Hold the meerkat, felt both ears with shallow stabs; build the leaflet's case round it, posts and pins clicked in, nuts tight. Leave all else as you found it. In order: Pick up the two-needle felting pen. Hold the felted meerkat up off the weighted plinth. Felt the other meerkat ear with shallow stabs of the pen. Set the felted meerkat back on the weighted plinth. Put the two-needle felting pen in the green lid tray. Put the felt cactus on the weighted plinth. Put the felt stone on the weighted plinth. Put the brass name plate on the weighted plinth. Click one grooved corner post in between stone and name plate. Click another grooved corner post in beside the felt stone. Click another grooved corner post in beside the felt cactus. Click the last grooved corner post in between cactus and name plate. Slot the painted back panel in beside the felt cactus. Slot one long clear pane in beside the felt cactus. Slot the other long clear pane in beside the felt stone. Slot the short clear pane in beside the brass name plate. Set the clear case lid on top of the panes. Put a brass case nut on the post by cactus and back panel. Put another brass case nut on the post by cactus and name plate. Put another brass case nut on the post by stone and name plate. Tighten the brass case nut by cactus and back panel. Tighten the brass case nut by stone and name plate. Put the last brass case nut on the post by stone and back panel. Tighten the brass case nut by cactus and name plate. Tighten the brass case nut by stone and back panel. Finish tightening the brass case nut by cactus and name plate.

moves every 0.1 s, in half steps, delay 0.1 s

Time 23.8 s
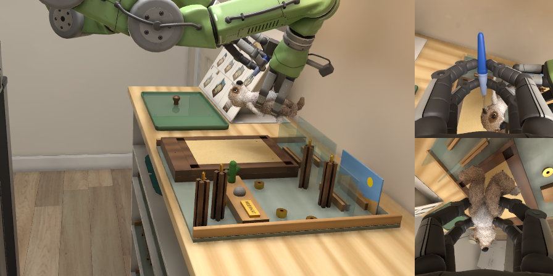C520 R539574510481591537466529410040t518474646i518529647m482522646r482478646e477531472 L536556533578562511534473410009t519509646i518484647m482487646r482511646e420542557

L491508494t500485492i500523490r500474486
L483514490
L487510492m500527485
L496502498
L505492507t500484492i500524489m500528484
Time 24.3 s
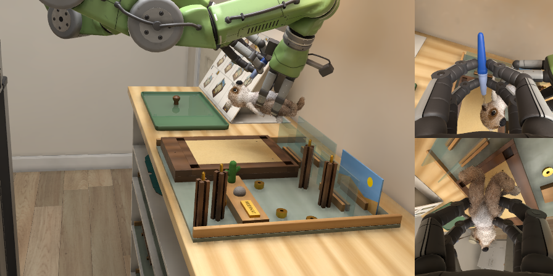C520 R539573510481591537466529410040t518474646i518529647m482522646r482478646e477531472 L534558532578562511534473410009t519509646i518484647m482487646r482511646e419543558

L511484512
L507492507i500525489m500529484r500473485
L503506501
L491514494
L483516490
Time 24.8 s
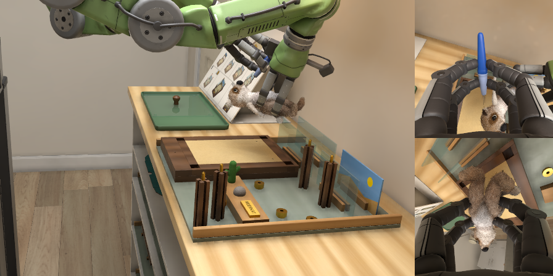C520 R540574510481591537466529410040t518474646i518529647m482522646r482478646e477531472 L535558533578562511534473410009t519509646i518484647m482487646r482511646e420543557

L487512492
L496502498
L506490505
L511482509
L506488508
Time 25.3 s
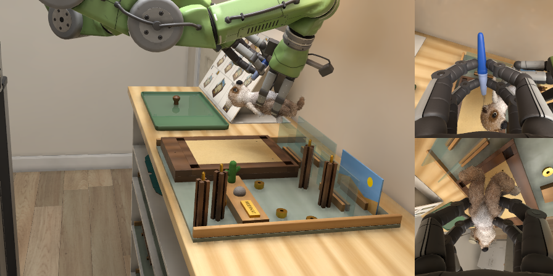C520 R539574510481591537466529410040t518474646i518529647m482522646r482478646e477531472 L535558533578562511534473410009t519509646i518484647m482487646r482511646e419543557

hold
L489506495
L485514489
L489510491
L496502498
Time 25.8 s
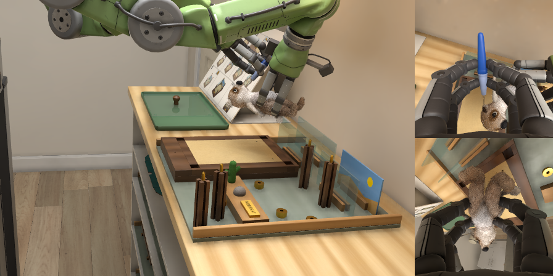C520 R539574510481591537466529410040t518474646i518529647m482522646r482478646e477531472 L534559532578562511534473410009t519509646i518484647m482487646r482511646e419543558

L505492507
L511484512
L508486509
L498496501
L489506495
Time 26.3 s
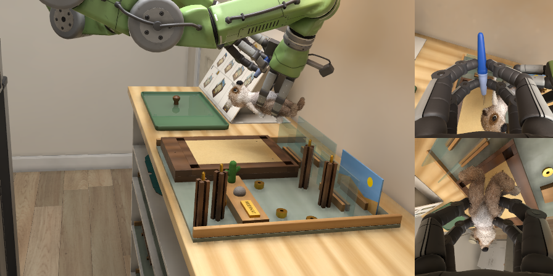C520 R540574510481591537466529410040t518474646i518529647m482522646r482478646e477531472 L536557533578562511534473410009t519509646i518484647m482487646r482511646e420542557

L483514490
L487510492
L496502498
L506490505
L511484509
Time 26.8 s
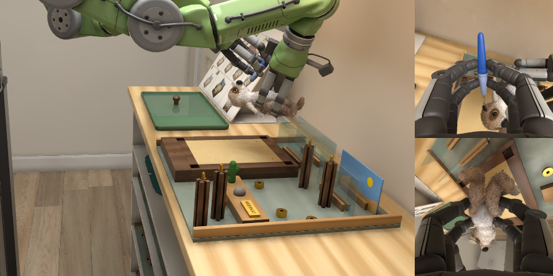C520 R539573510481591537466529410040t518474646i518529647m482522646r482478646e477531472 L535559532578562511534473410009t519509646i518484647m482487646r482511646e419543558

L508486509
L499496503
L489508495
L483514490
L487510492
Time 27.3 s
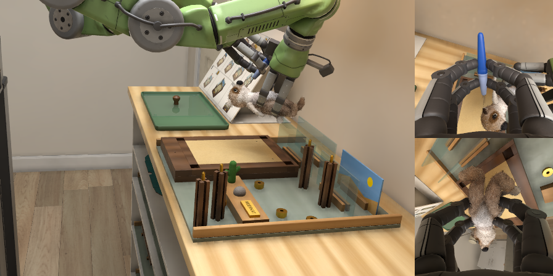C520 R540574510481591537466529410040t518474646i518529647m482522646r482478646e477531472 L535559533578562511534473410009t519509646i518484647m482487646r482511646e420543557

L496502498
L506490505
L511482509
L507486507
L499498503
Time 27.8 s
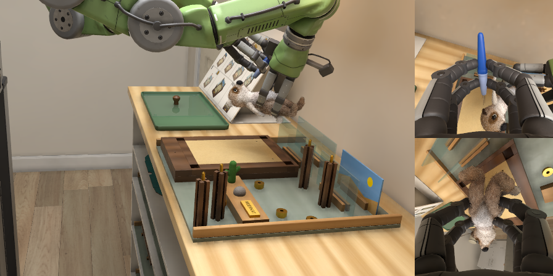C520 R539574510481591537466529410040t518474646i518529647m482522646r482478646e477531472 L536557533578562511534473410009t519509646i518484647m482487646r482511646e420543557

L489508495
L483514490t499484492i501524489m501528485r501473485
L487510492
L496500498
L508486509
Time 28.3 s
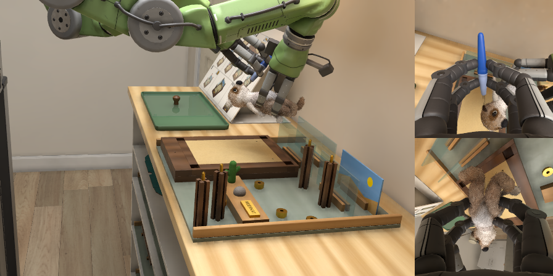C520 R539573510481591537466529410040t518474646i518529647m482522646r482478646e477531472 L534559532578562511534473410009t518509646i518484647m482487646r482511646e419543558

L518474516
L513480513
hold
L497498502
hold
